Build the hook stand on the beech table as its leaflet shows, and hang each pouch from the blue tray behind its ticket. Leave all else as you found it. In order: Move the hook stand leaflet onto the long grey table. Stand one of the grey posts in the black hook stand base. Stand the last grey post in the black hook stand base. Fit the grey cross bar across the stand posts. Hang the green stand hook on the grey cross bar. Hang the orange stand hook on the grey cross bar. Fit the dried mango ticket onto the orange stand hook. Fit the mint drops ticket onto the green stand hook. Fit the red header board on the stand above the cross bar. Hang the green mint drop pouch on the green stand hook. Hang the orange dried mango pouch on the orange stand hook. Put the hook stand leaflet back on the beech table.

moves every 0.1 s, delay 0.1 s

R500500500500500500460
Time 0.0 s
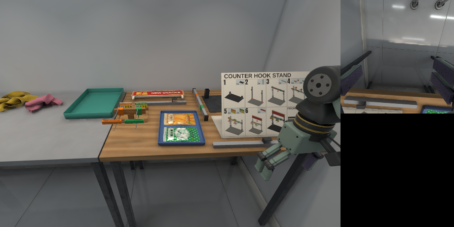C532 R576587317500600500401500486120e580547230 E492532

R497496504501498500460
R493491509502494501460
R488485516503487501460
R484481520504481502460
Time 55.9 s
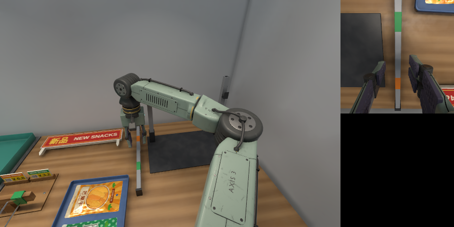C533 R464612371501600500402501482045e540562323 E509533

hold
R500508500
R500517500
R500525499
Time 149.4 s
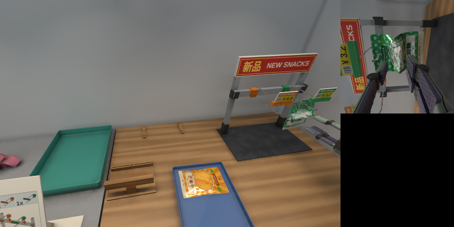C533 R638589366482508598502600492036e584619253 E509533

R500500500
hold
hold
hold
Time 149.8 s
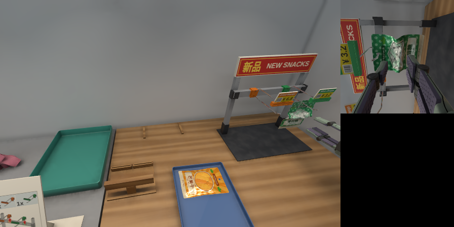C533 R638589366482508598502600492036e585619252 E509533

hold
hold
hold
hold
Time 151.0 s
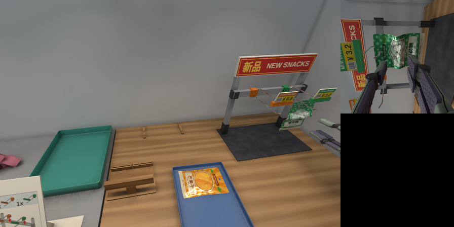C533 R638589359482508598501600492046e584620248 E509533

R483507484490501505500
R472511490484502508500
R463514492479503512500e502495474
R460515492476505513500
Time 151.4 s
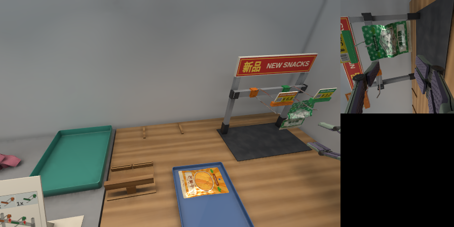C533 R630592354483523596492597476068e583622242 E509533

R457515491475507513500
R455513491475508513500
R453513491476510513500e506480486
R452512491477511512500e507477490
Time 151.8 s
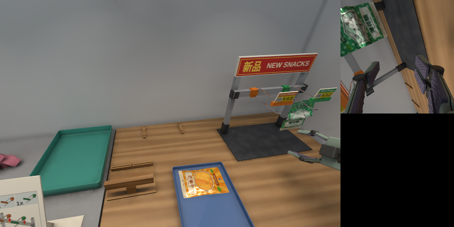C533 R610599350487555583468576444068e586615231 E509533

R451511490477512511500e508475495
R450510491477513511500e510472501
R450510491478514510500
R449509492478515509500
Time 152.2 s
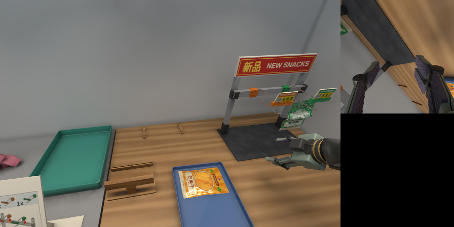C533 R592603346491574566449554433068e588608230 E509533

R449507492479516508500
R450507492479517508500e508465526
R450507493479518507500e507464531
R450506493479518506500e505466537
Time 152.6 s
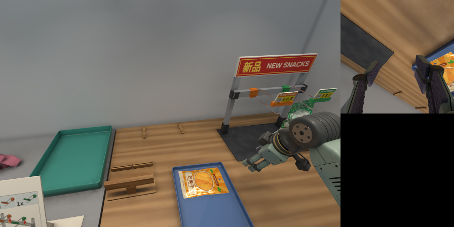C533 R569607342496592540426524437068e592592240 E509533

R451506494480519504500e503459537
R452505494480520503500e499451537
R451505494480521503500e494446539
R453506495482522502500e490451538
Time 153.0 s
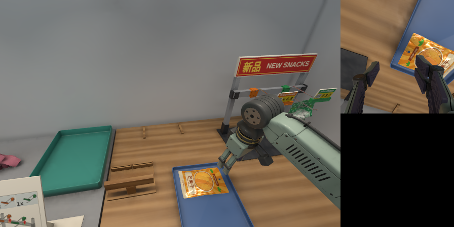C533 R551609340499599517412507454068e593579252 E509533

R457506496486522502500e489465534
R461506497491520502500e490481529
R469506498496514502500
R478504498499509501500
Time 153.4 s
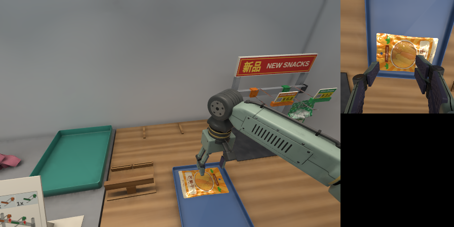C533 R533612338500600499401500483068e588563268 E509533

R488502499
hold
R499500501501500501500
R500500500
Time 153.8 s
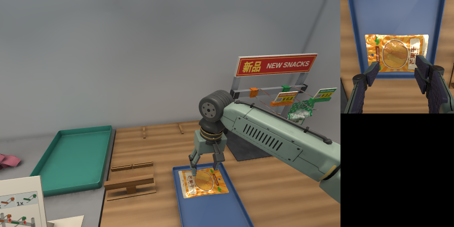C533 R529612337499600499401499487068e587562269 E509533

hold
R500502500
R500511500
R500521499
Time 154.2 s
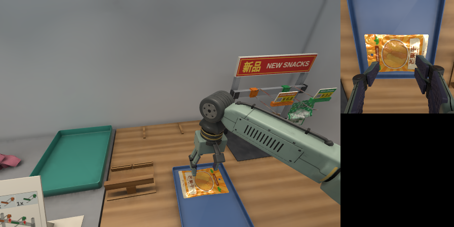C533 R529613337499600500401499487068e588563269 E509533

R500528498
R500530498500499501500e503513497
R500526499
R500520500
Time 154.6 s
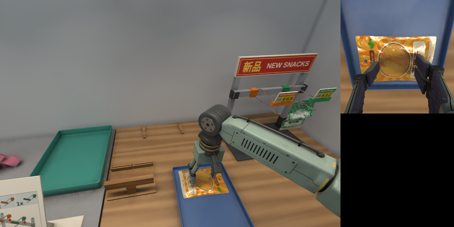C533 R529625337498600500401498486068e589569268 E509533

R500517500
R500515500
R500510500
R500505500
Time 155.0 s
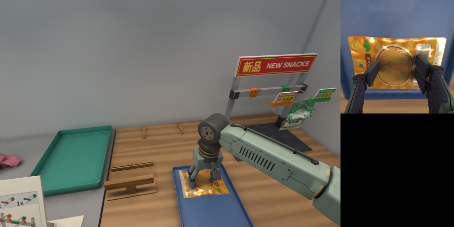C533 R529630337498600500401498486068e589572268 E509533

hold
hold
R500504500499500500460
R500503500499500500490
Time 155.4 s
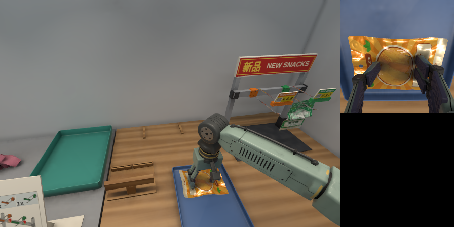C533 R529631337498600500401498486068e589572268 E509533

R500503500500500500490
R499504500500500500490
R499505500500500501490
R500505500499500501490
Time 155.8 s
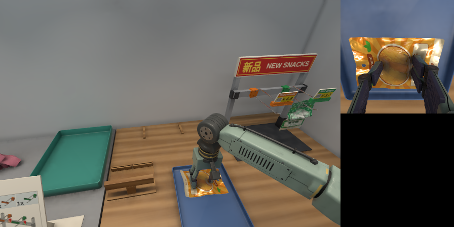C533 R529630337499600500401499486054e589572269 E509533

R500505500499500501490
R499506500500500500490
R499506499500500501490
R500506499499500501490
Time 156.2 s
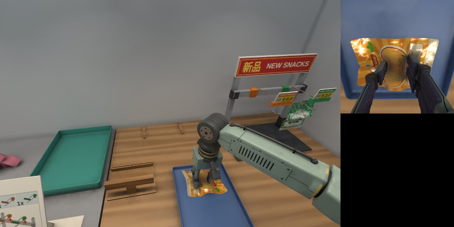C533 R529630337499600501401499486036e589572269 E509533

R500506500499500501490
R500506500499500500490
R500506500500500500490
R500506500500500500490
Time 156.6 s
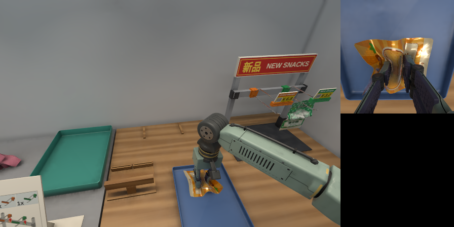C533 R529630337498600500401498486020e589572269 E509533

R501506500499500500491
R501505500499500500492
R501505500500500500495
hold
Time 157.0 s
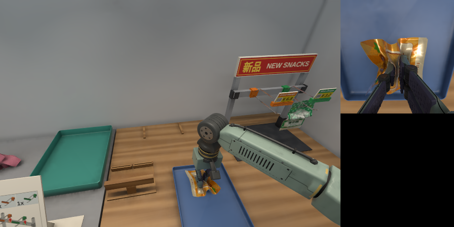C533 R529630337498600500401498486005e589572269 E509533

hold
hold
hold
hold
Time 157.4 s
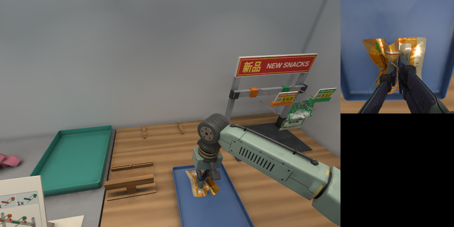C533 R529630337498600500401498486003e589573268 E509533

hold
hold
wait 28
R502494500
R502482500
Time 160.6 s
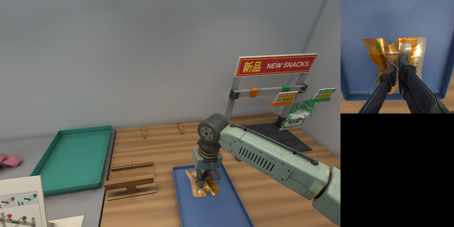C533 R529630337498600500401498486003e589573268 E509533

R501471501e498484500
R500465500e497480500
R501468500501499500500e497483499
R506472501502497500500e500488493
